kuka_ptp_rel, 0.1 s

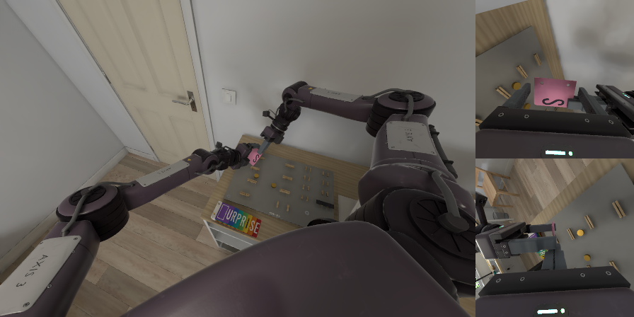R joints 87 62 -103 73 -69 37 90, 504 -336 207, -5 56 -83, 23 -80 -55, 1. L joints 68 -6 -103 59 -15 0 -22, 524 -302 181, 23 -80 -55, 5 -56 83, 96. Torso joints 900. Base. Head -26 52. Camera 125 -36 754, 56 -27 -79, -44 -90 0

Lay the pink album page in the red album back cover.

R: PTP_REL {A1 -0.03, A2 0.11, A3 0.00, A4 0.09, A5 0.03, A6 -0.03, A7 -0.04}
R: GRIP(0.0)
L: PTP_REL {A1 0.02, A2 0.10, A3 0.02, A4 0.04, A5 0.00, A6 0.06, A7 -0.03}
